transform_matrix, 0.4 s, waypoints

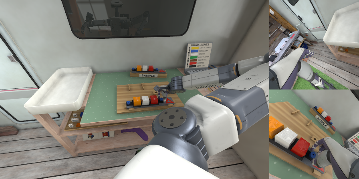R 204 -613 56, 1 -1 -100, 63 -78 1, 13, tips 4 28 125, 26 66 126, 7 45 70, -10 41 62, -21 41 56. L 625 2 258, 0 0 -100, -100 0 0, 96, tips 15 12 123, 21 -106 124, 4 -106 125, -13 -107 122, -28 -104 102. Base. Head -59 39. Camera 94 -73 552, 40 -67 -63, -86 -52 0
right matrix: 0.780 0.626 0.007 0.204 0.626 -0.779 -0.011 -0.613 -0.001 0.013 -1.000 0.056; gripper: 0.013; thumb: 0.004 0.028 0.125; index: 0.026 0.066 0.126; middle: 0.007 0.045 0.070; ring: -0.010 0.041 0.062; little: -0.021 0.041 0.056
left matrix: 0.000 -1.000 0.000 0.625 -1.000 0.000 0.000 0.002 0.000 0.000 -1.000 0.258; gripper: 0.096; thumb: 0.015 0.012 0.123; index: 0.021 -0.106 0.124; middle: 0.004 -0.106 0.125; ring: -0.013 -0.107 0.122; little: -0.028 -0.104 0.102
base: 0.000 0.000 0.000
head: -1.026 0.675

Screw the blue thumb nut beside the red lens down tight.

right gripper: 0.000; thumb: 0.007 0.043 0.123; index: 0.025 0.051 0.123; middle: 0.007 0.045 0.069
